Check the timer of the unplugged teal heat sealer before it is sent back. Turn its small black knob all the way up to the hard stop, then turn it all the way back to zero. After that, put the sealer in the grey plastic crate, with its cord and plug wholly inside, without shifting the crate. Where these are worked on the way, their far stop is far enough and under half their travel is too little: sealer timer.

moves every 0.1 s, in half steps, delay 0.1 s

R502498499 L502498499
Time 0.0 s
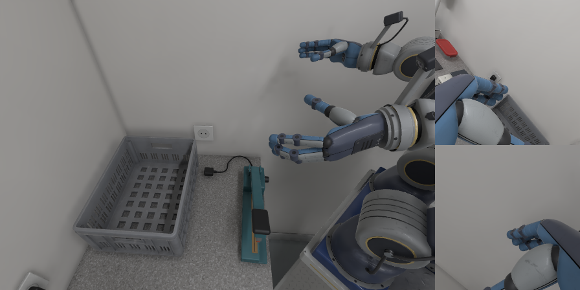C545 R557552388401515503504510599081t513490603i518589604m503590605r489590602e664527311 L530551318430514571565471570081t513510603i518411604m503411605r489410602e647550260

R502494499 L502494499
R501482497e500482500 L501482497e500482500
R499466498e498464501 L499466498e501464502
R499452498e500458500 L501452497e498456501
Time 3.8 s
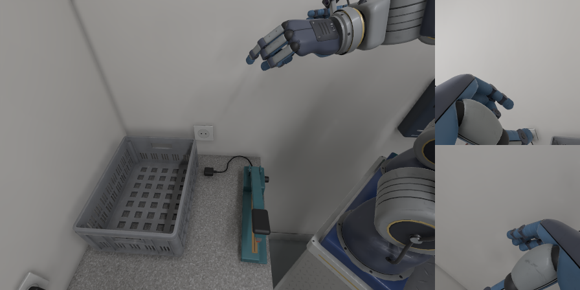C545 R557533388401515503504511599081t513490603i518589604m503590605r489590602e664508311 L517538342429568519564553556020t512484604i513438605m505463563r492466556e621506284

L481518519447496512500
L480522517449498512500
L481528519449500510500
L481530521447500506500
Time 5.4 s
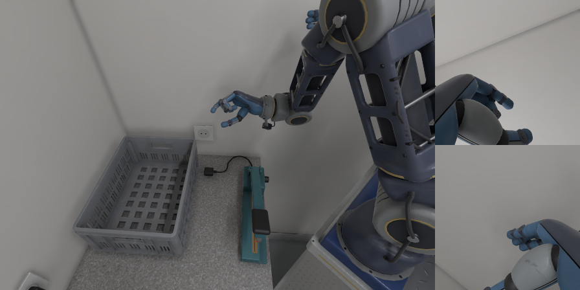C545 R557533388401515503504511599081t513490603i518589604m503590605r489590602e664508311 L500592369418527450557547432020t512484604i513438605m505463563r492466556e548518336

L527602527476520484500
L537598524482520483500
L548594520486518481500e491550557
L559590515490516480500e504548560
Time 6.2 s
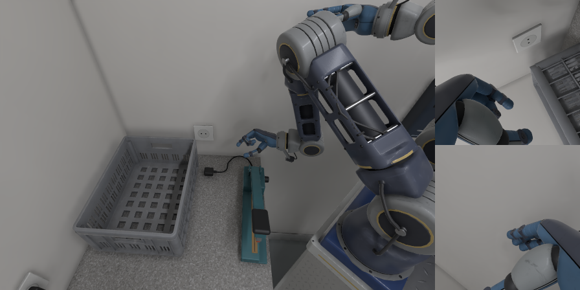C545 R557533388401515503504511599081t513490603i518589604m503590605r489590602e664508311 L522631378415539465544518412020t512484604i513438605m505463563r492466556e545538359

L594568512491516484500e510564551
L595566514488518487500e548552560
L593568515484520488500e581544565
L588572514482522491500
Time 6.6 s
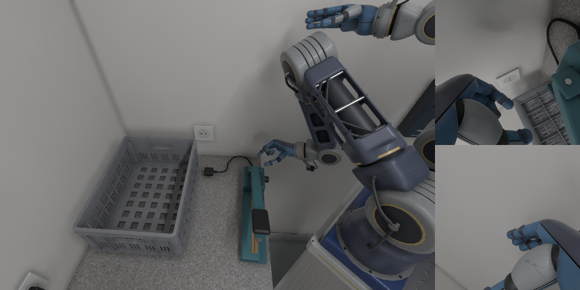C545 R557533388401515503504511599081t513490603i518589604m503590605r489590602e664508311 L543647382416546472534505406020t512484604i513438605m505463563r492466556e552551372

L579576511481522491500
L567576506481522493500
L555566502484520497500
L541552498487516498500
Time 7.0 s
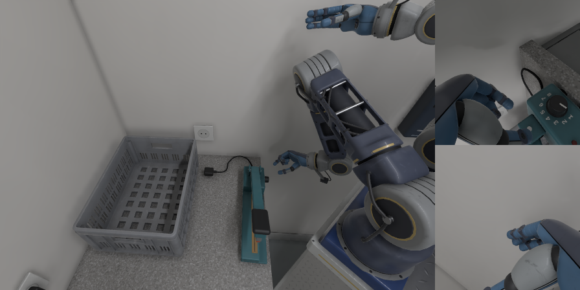C545 R557533388401515503504511599081t513490603i518589604m503590605r489590602e664508311 L559664384414547480518490402020t512484604i513438605m505463563r492466556e565565383

L522530497
L508508500497502499500
L502498499
hold
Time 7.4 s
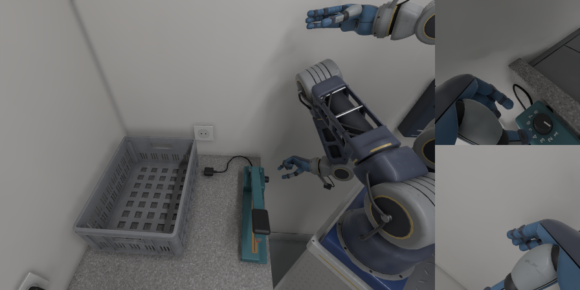C545 R557533388401515503504511599081t513490603i518589604m503590605r489590602e664508311 L563669384413547482512485402020t512484604i513438605m505463563r492466556e569572386

hold
L501498497
hold
L503496497
hold
L501498497
hold
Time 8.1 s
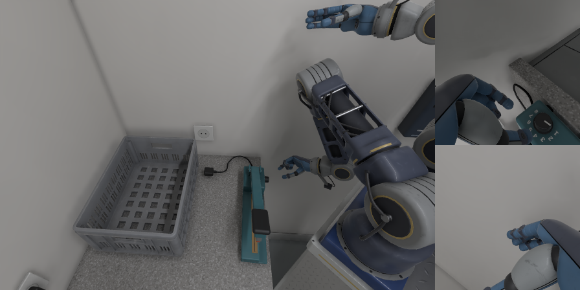C545 R557533388401515503504511599081t513490603i518589604m503590605r489590602e664508311 L563669384413547482512485402020t512484604i513438605m505463563r492466556e569572386

hold
L480512496
L461524496
L452528494
L453528492
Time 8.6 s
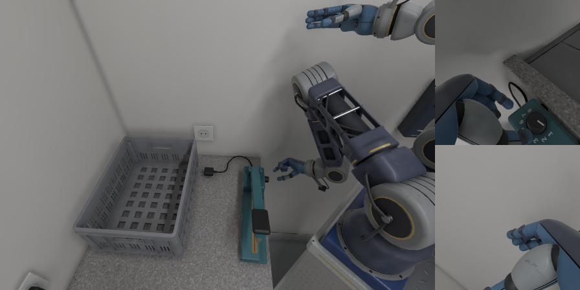C545 R557533388401515503504511599081t513490603i518589604m503590605r489590602e664508311 L557673384413546482512485402020t512484604i513438605m505463563r492466556e567574386

L462522491
L472514492
L486506494
hold
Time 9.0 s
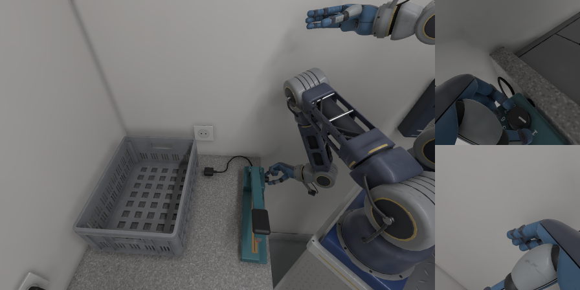C545 R557533388401515503504511599081t513490603i518589604m503590605r489590602e664508311 L550677382413547482512485402020t512484604i513438605m505463563r492466556e562577385

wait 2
Lt500494500i500504500
hold
Li500504500
Lt500496500i500504500
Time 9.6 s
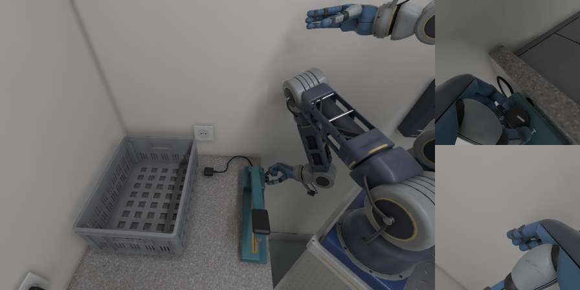C545 R557533388401515503504511599081t513490603i518589604m503590605r489590602e664508311 L549677382413547482512485402014t512479604i513441605m505463563r492466556e561577385

Lt500501500i500504500
Lt500497499i500503499
Lt501492498i501507498m500500498r500500498
Lt502487497i502511497m500500497
Lt501488497r500500497
Lt501488497i501511497m500500497
Lr500500498
Lm500500497r500500498
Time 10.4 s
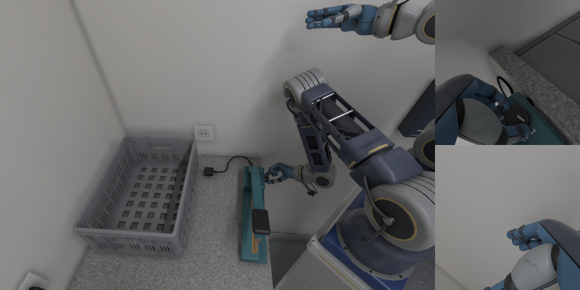C545 R557533388401515503504511599081t513490603i518589604m503590605r489590602e664508311 L549677382413547482512485402011t512477604i513443605m505463559r492466552e561577385

L502500499490502503500r500500498
L502502499469506510500
L503502501452510513500m500500498r500500498
L503502501442512514500e524488503
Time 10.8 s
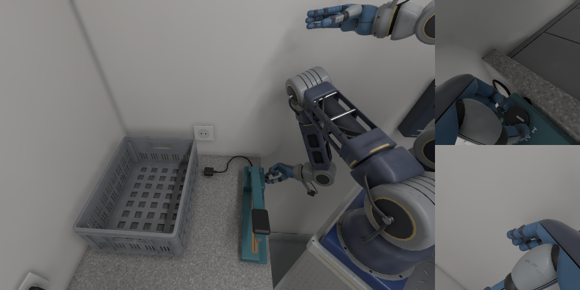C545 R557533388401515503504511599081t513490603i518589604m503590605r489590602e664508311 L549678382410537477510465407011t512477604i512443605m505463556r492466550e564575385

L502504499433514515500
L504504499427518515500m500500498r500499498
L503502497425520513500
L501502497421522510500e518502505
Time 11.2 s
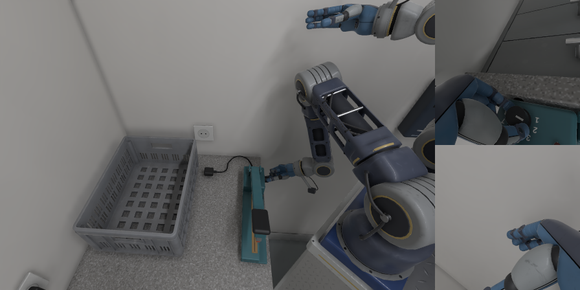C545 R557533388401515503504511599081t513490603i518589604m503590605r489590602e664508311 L550678382404516475506427432011t513477604i512443605m505463554r492466548e569573386

L501502496418522507500m500499499r500499499
L500502494416524506500
L500500494418526505500e506518505
L502500493421526502500
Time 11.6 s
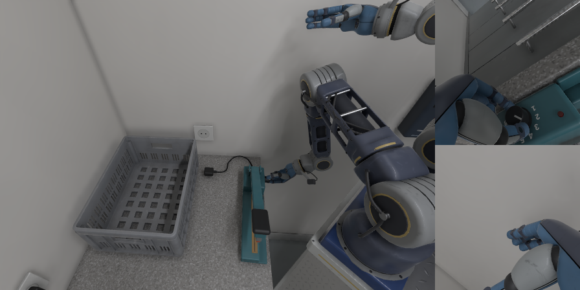C545 R557533388401515503504511599081t513490603i518589604m503590605r489590602e664508311 L550678382401498488504401487011t513476604i512443605m505462553r492464547e573575387

L500498494426526498500
L500498494432526496500
L500498494438522496500
L500496494446518496500
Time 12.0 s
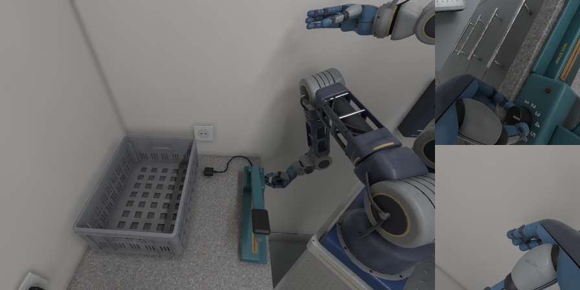C545 R557533388401515503504511599081t513490603i518589604m503590605r489590602e664508311 L550678382400498509505408539011t513476604i512443605m505462553r492464547e574579388

L501496496461514496500
hold
hold
L501498497500500500500
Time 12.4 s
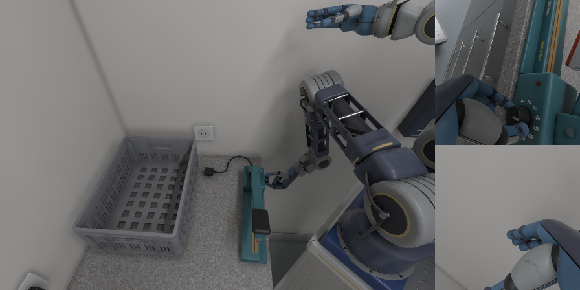C545 R557533388401515503504511599081t513490603i518589604m503590605r489590602e664508311 L550678382402504517507420559011t513476604i512443605m505462553r492464547e574580388

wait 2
Lt500495499i501506499
Lt500499500i500501500
Lt500502500i500498500
Lt500504500i500496500
hold
Lt500503500i500498500
Lt500503500m500501504r500501504
Lm500502506r500502506
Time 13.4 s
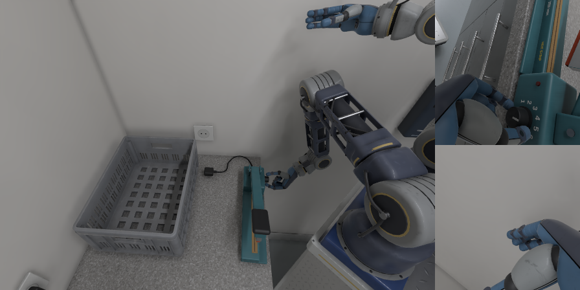C545 R557533388401515503504511599081t513490603i518589604m503590605r489590602e664508311 L550678382402504517507420559017t512480604i512439605m505462553r492464547e574580388

L501500497511496503500t500502500m500501506r500501507
L500500500533488504500i500499500m500500505e497496499
L501500502549482503500m500499504r500500503
L501498502562478504500m500500502
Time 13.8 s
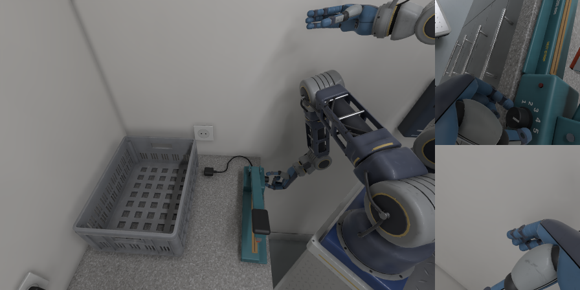C545 R557533388401515503504511599081t513490603i518589604m503590605r489590602e664508311 L550678382401500513506413550019t512483604i512438605m505464559r492466554e574580388

L503498501570476503500m500500502e495484497
L501498504576474501500
L501498504582474499500
L501496502585474496500
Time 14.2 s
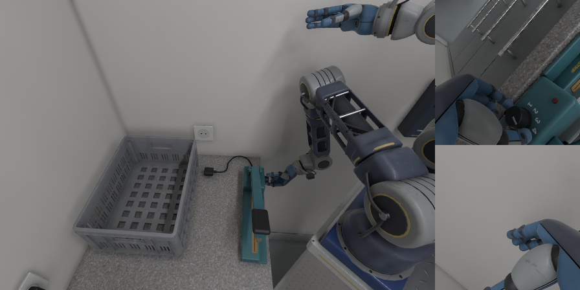C545 R557533388401515503504511599081t513490603i518589604m503590605r489590602e664508311 L550678382400497491503400493019t512483604i512438605m505464562r492466555e573575387

L501496502584474494500
L500496500582476493500e482494495
L500494500579480490500
L499492498574482487500
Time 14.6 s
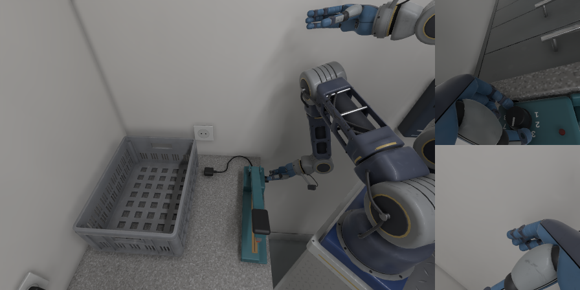C545 R557533388401515503504511599081t513490603i518589604m503590605r489590602e664508311 L550678382403510476505419442019t512483604i512438605m505464562r492466555e571573387

L501492497567484487500
L501494497559486488500
L499496498541490491500
L499498498518496496500
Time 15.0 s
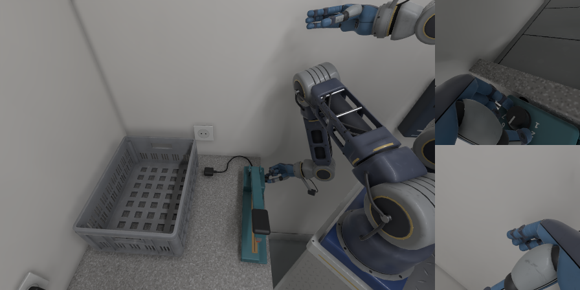C545 R557533388401515503504511599081t513490603i518589604m503590605r489590602e664508311 L550678382409533476508457410019t512483604i512438605m505464562r492466555e567574386

hold
L501500497500500500500
hold
L501498497t500496500i500504500
hold
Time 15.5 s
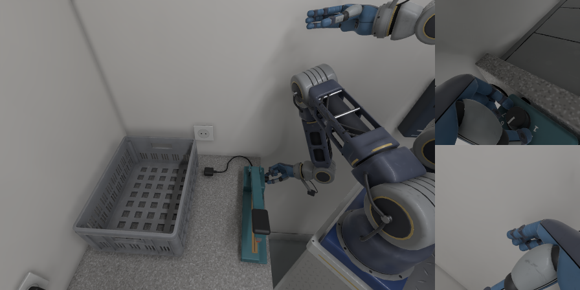C545 R557533388401515503504511599081t513490603i518589604m503590605r489590602e664508311 L550678382410536477509464407019t512483604i512438605m505464562r492466555e566575386

Lt500496500i500504500
Lt500497500i500504500
Lt500497500i500504500
Lt500502500i500504500
Lt501497499i501503499
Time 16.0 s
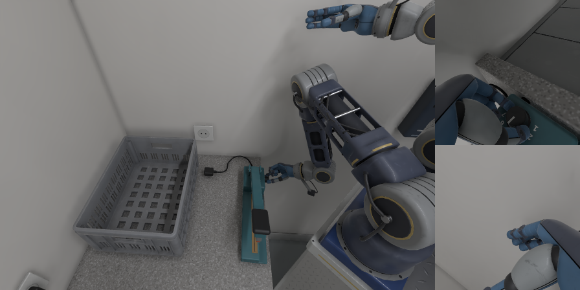C545 R557533388401515503504511599081t513490603i518589604m503590605r489590602e664508311 L550678382410536477509464407013t512479604i513443605m505464562r492466555e566575386

Lt501492498i501508498m500500498r500500498
Lt502487497i502512497m500500497
Lr500500497
Lt501488497m500500497
Lm500500497r500500498
Li501512497r500500498
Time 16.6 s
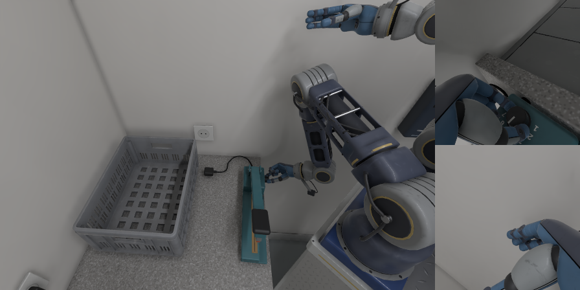C545 R557533388401515503504511599081t513490603i518589604m503590605r489590602e664508311 L550678382410536477509464407011t512478604i513444605m505464559r492466552e566574386

Lm500500497r500500498
L501500497489502504500
L501502497469506508500m500500497r500500498
L502502499449510512500
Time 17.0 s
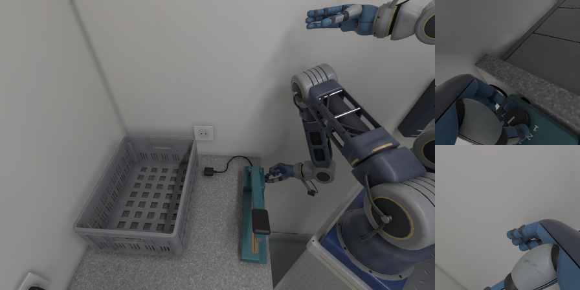C545 R557533388401515503504511599081t513490603i518589604m503590605r489590602e664508311 L550678382409534476509461408011t512477604i512444605m505464556r492466550e567574386

L502502499437514514500e516492503
L501502497430518512500m500499499r500499499
L501502496423520509500
L501502496419522509500t501493499i501508498m500499499r500499499
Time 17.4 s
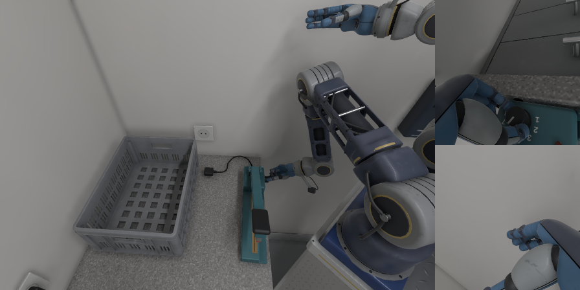C545 R557533388401515503504511599081t513490603i518589604m503590605r489590602e664508311 L550678382404515475506425434011t512477604i512444605m505464554r492466549e571573386

L503502495418524507500t501496499i502507498
L502502493418526505500t500497500i501505499m500500501r500499500e506516505
L500500492416528501500
L500498492420526498500m500500502r500500501
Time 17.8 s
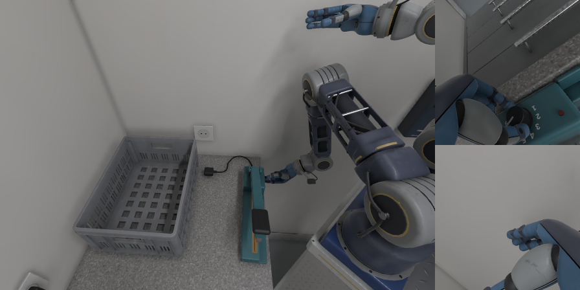C545 R557533388401515503504511599081t513490603i518589604m503590605r489590602e664508311 L550678382401497490504401489012t513477604i513443605m505463553r492465548e575576388

L501496496428526498500t501495499i501506499
L501496496434524498500t500494498i501508498
L501496496442520495500t500494499
L501496496459514496500t500494499
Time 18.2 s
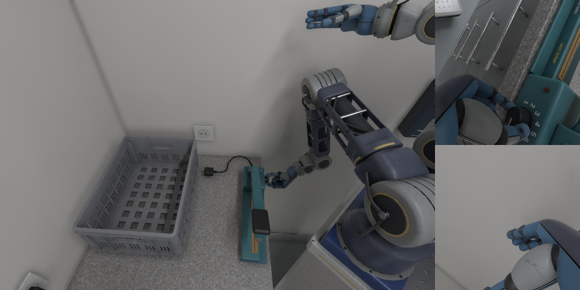C545 R557533388401515503504511599081t513490603i518589604m503590605r489590602e664508311 L550678382401499511505410544012t513477604i513443605m505463555r492465549e575579388

Lt500493499m500500499
Li501509498r500500499
L502498499500502500500
Lr500499499
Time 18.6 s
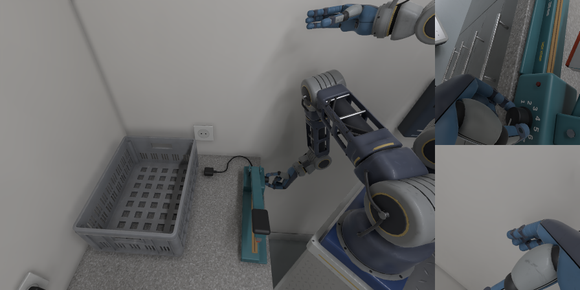C545 R557533388401515503504511599081t513490603i518589604m503590605r489590602e664508311 L550678382401504517507420559011t513477604i512444605m505463554r492465548e575580388

L499498498500500500500t500492498
L500498500511496501500i502510498m500499499
L500500500530488503500e497494499
L501500502549484503500i502511497
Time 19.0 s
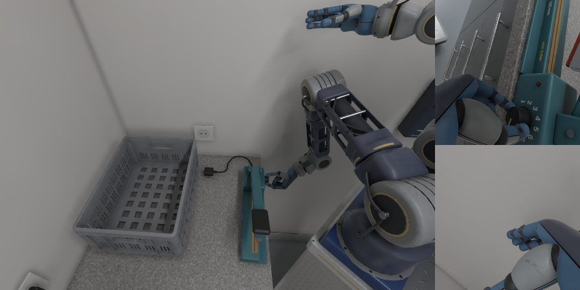C545 R557533388401515503504511599081t513490603i518589604m503590605r489590602e664508311 L550678382401503516507418557011t512477604i512443605m505462553r492464547e576580388

L501500502560480504500t501491498e495486497
L501498502566476504500t501490498
L501498504572474502500i501512497
L501496504577474499500t501489497
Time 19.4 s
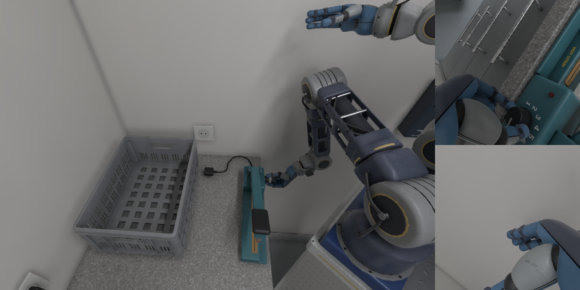C545 R557533388401515503504511599081t513490603i518589604m503590605r489590602e664509311 L550678382400496500504402518011t512477604i513444605m505462553r492464547e575577388

L499496503581476498500e492482496
L499496503582476495500t501489497
L501494502582476493500t502488497i502513496
L498492501581476491500
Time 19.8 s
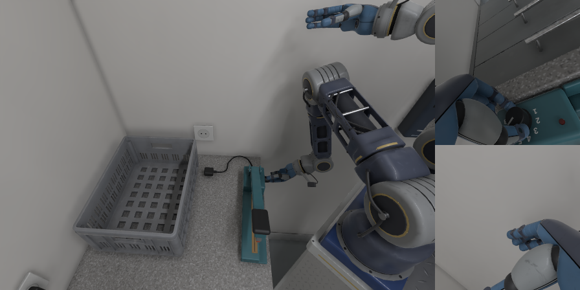C545 R557533388401515503504511599081t513490603i518589604m503590605r489590602e664508311 L550678382402507479504412452011t512477604i513444605m505462553r492464547e574573387

L497492499581478489500e475502495
L499492498575482487500e469506495
L499494496570484484500
L499494496562486485500
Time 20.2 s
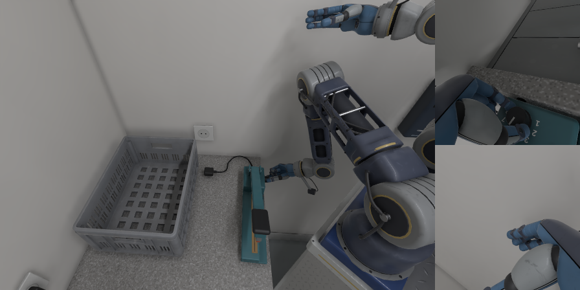C545 R557533388401515503504511599081t513490603i518589604m503590605r489590602e664508311 L550678382407527475507447415012t513478605i514445605m505462553r492464547e569573386

L498494494555488487500
L498496494539490490500
L501496496517496495500
hold
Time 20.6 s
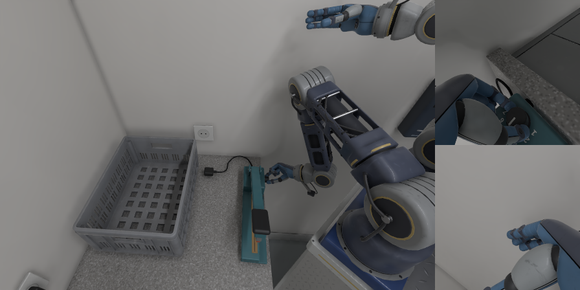C545 R557533388401515503504511599081t513490603i518589604m503590605r489590602e664508311 L550678382413546482512484402012t512478605i514445605m505462553r492464547e565576385

hold
Lt502489497i500508498
Lt501496499i500503499
Lt500501500i500499500
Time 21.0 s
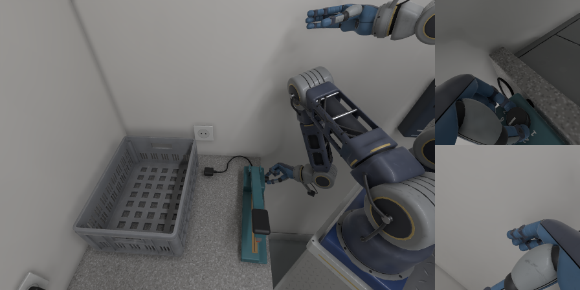C545 R557533388401515503504511599081t513490603i518589604m503590605r489590602e664508311 L550678382413547483511485402012t512478605i513444605m505462553r492464547e564576385

L499498498500498500500t500504500i501497500
Lt500506500i500496500
Lt501506500i500495500m500501504r500501503
Lt501503500i499496500m500502506r500502505
